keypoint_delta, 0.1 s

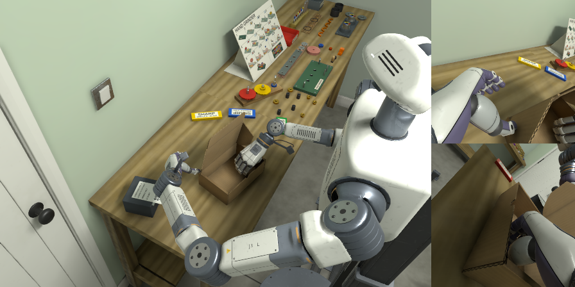R 143 1120 895, -28 96 1, -63 -18 -75, 0, tips 14 44 122, 20 52 124, 4 54 124, -12 56 122, -28 58 109. L -74 996 830, 62 62 49, 63 -3 -77, 70, tips 12 -7 124, 21 -91 125, 4 -91 125, -12 -92 121, -27 -92 108. Base. Camera 1136, 1 73 68, 100 -2 0

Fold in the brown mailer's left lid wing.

R499517501504500500504500500t502502499i500499500m500500500l500500500 L533492510489498527496499498t503487499i500508500m501505500r500506500l500504501 B500500500
